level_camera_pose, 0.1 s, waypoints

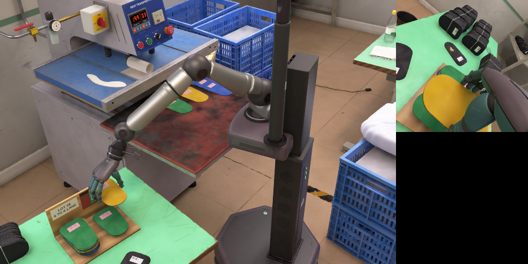R -385 1116 1207, -3 100 -2, -69 -4 -72, 89, tips 15 -9 124, 21 95 125, 4 95 125, -13 93 122, -28 89 109. Base. Camera 1296, -3 58 82, 100 5 0
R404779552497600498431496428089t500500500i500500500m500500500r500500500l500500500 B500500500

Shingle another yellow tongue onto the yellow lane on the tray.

R408774560498600498430497429074t500506501i500497500m500496500r500501500
